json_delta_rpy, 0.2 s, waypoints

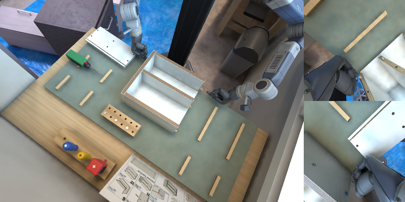R 357 -55 71, 3 87 -50, 14 -50 -86, 0, tips 21 44 80, 18 47 124, 6 43 74, -10 40 67, -22 39 60. L 365 303 79, -3 -94 -33, -16 -32 93, 0, tips 23 -43 81, 18 -47 124, 6 -43 75, -10 -40 66, -22 -39 60. Base. Camera 830 186 840, -34 -12 -93, -51 86 7

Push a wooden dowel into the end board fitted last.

{"right": {"position": {"x": -0.2, "y": 0.8, "z": -0.1}, "thumb": {"thumb_x": 0.0, "thumb_y": 0.3, "thumb_z": 0.4}, "index": {"index_x": -0.2, "index_y": 0.1, "index_z": -0.4}, "middle": {"middle_x": 0.0, "middle_y": 0.0, "middle_z": -0.1}, "ring": {"ring_x": 0.0, "ring_y": 0.0, "ring_z": -0.1}, "little": {"little_x": -0.3, "little_y": 0.0, "little_z": -0.1}}, "left": {"position": {"x": 0.8, "y": -0.6, "z": -10.2}, "rotation": {"roll": 2.4, "pitch": 0.2, "yaw": 0.0}, "thumb": {"thumb_x": -2.0, "thumb_y": -1.0, "thumb_z": -1.0}, "index": {"index_x": 0.0, "index_y": -0.8, "index_z": 0.5}, "middle": {"middle_x": 0.1, "middle_y": -0.4, "middle_z": 0.4}, "ring": {"ring_x": 0.0, "ring_y": 0.0, "ring_z": -0.1}, "little": {"little_x": 0.1, "little_y": 0.0, "little_z": -0.1}}, "base": {"forward": 0.4, "left": 0.6, "turn_left": 0.0}}
